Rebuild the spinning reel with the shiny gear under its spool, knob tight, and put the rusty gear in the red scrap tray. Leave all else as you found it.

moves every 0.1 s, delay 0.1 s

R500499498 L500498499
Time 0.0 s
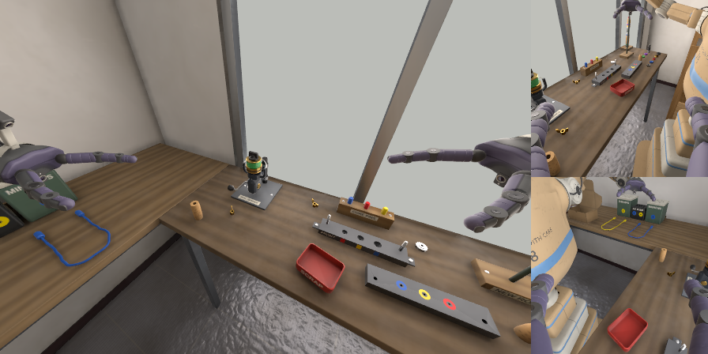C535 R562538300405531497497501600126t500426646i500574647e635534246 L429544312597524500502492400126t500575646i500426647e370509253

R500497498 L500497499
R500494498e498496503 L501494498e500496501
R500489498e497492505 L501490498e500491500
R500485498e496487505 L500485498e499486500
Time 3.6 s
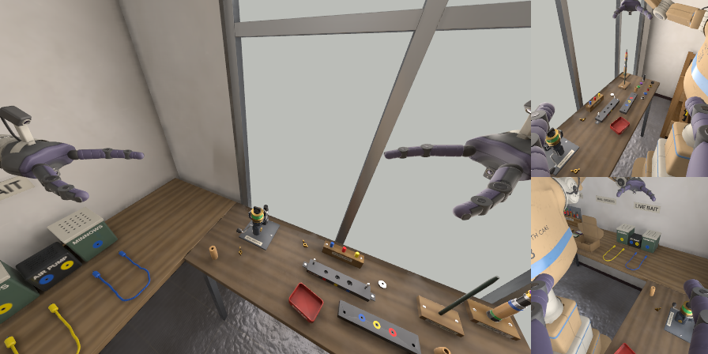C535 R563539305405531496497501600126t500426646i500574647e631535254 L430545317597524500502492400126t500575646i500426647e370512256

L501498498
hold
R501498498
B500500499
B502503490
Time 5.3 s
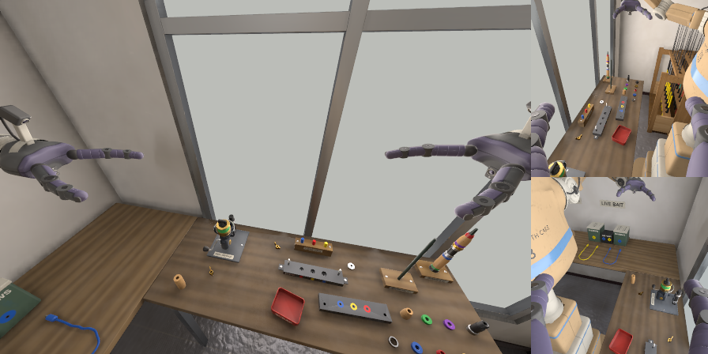C535 R564538305405531497497501600126t500426646i500574647e632534254 L430544316597524500502492400126t500575646i500426647e370511256

hold
hold
L501498500499499499500
L501498503496497498500
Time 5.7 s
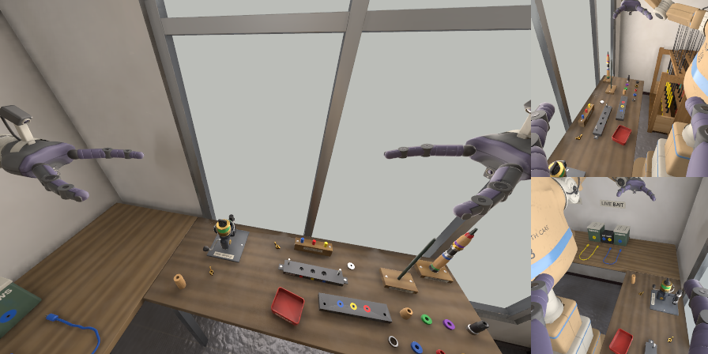C535 R564538305405531496497501600126t500426646i500574647e631534254 L430544317597524500502492400126t500575646i500426647e370512256

L501499508491495496500
L502499514487492493500
L502499519482490491500
L501500524478488489500
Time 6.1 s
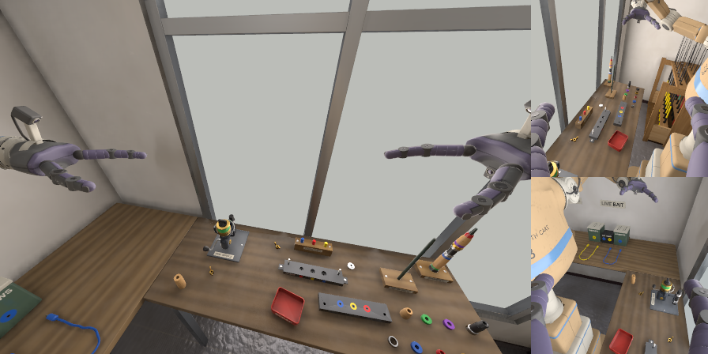C535 R564538305405531497497501600126t500426646i500574647e631534254 L431544322598517506509477403126t500575646i500426647e367518258

L500501529474487486500
L501502533469486483500
L500504537465486480500
L500507541460486476500
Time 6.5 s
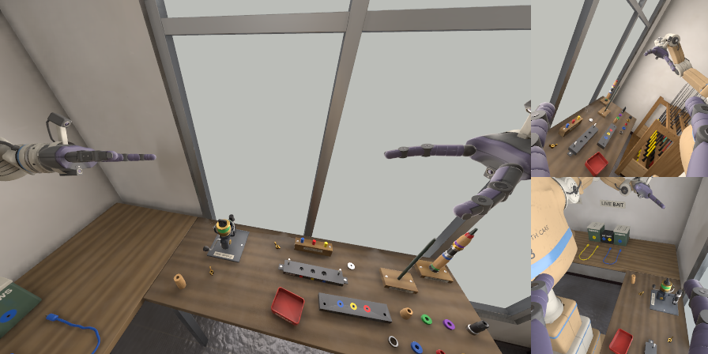C535 R564538305405531497497501600126t500426646i500574647e631534254 L431545333598503517516445418126t500575646i500426647e365527260

L501510544456487473500
L502514546452489470500
L504519547449492467500
L508524548446494463500
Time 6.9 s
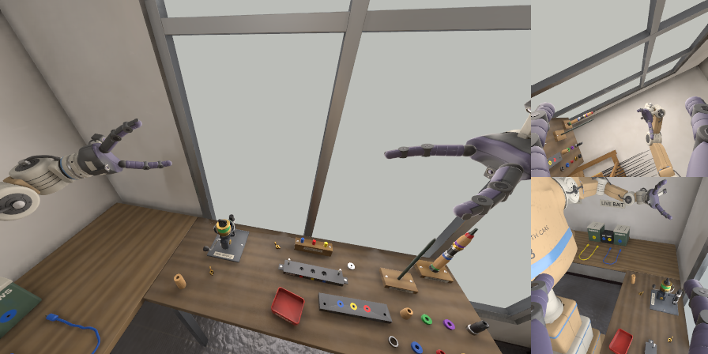C535 R564538305405531497497501600126t500426646i500574647e631534254 L431549352591484538497405468126t500575646i500426647e365547265

L514530548442497459500
L520536545441500457500
L529542541439502455500e537553520
L539545536438504454500e544551519
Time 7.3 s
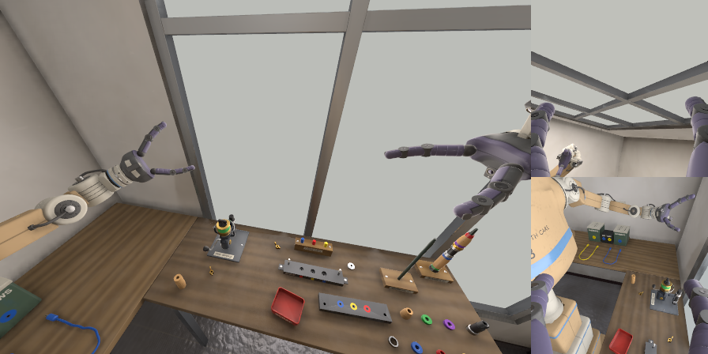C535 R564538305405531497497501600126t500426646i500574647e631534254 L435561373577474558445427541126t500575646i500426647e374570272

L549547531438504453500e550548518
L557546526439502452500e556543516
L560545520440498453500e560538512
L558543515441493454500e563533508
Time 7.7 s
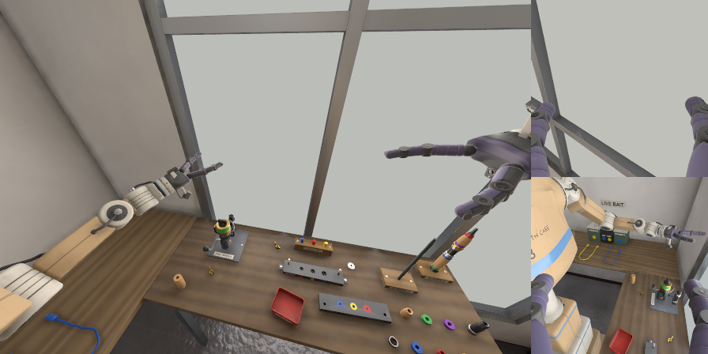C535 R564538305405531497497501600126t500426646i500574647e631534254 L453581387566483573431525568126t500575646i500426647e394589279

L548538510445488457500
L534531506448483459500
L516524502453478463500
L500518498457474465500e537508500
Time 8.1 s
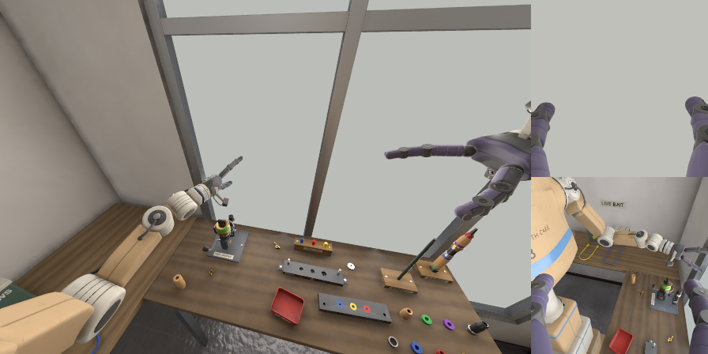C535 R563539305405531496497501600126t500426646i500574647e631534254 L472598393551509585467594510126t500575646i500426647e417601280

L488516494461471466500e529505500
L481513489465469468500e524502501
L478512484467469469500e521501500
L477510479470469471500e518500501
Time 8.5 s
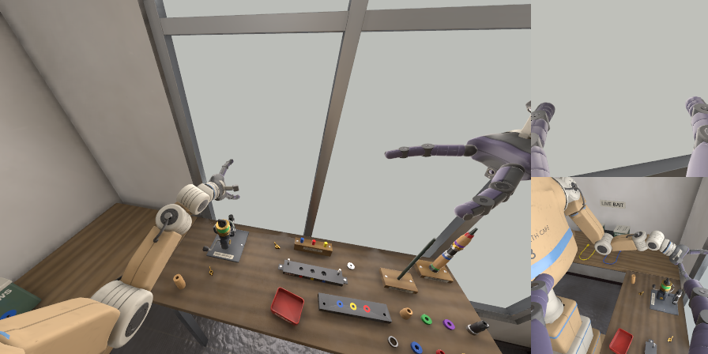C535 R564538305405531496497501600126t500426646i500574647e631534254 L469606391529539588521586454126t500575646i500426647e429604279

L479510475473469473500e516500501
L483510472475470475500e514500501
L486509470477473477500e512499501
L489507470479475480500
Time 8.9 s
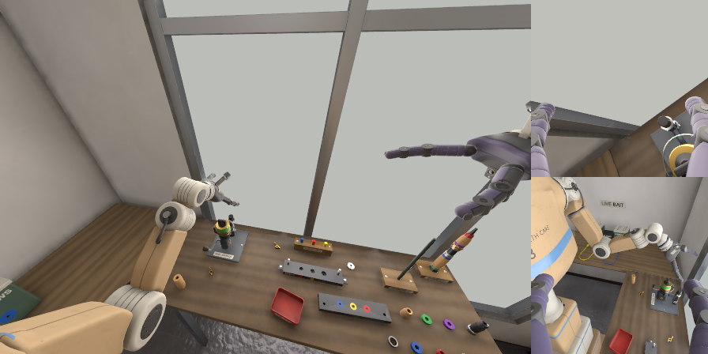C535 R564538305405531496497501600126t500426646i500574647e631534254 L460611381514563576571547448126t500575646i500426647e437605278

L492506471481478483500
L495505475483482486500
L496504478486484489500
L497502482489487492500
